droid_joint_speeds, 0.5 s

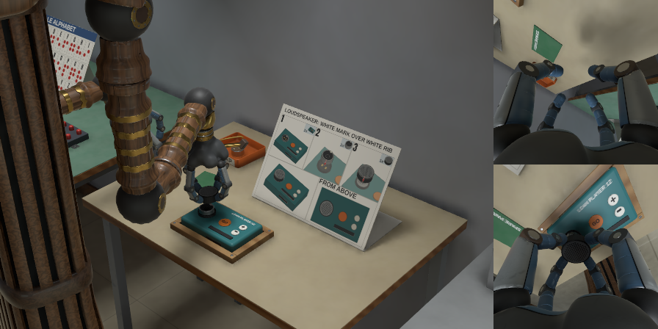R joints -20 -3 -21 105 -3 -101 -158, 408 50 119, 3 -1 -100, -95 -32 -2, 54, tips 0 -36 178, 37 0 178, 0 37 178, -36 0 178. L joints 6 -41 3 132 -4 -63 5, 359 322 159, 45 15 -88, -86 -18 -47, 72, tips 0 46 179, 46 0 179, 0 -46 179, -46 0 179. Torso joints 630. Base. Camera -458 -1544 1286, 46 73 -51, 84 -54 -2

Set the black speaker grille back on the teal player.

[-0.01, 0.03, -0.01, -0.11, 0.04, 0.05, -0.06, 0.80, 0.000, 0.000, 0.000, 0.000, 0.000, 0.000, 0.000, 0.000, 0.000, 0.000, 0.000, 0.000, -0.02, -0.03, 0.09, 0.00, 0.08, 0.07, -0.05, 0.63, 0.000, 0.000, 0.000, 0.000, 0.000, 0.000, 0.000, 0.000, 0.000, 0.000, 0.000, 0.000, 0.000, 0.000, 0.000, 0.000]
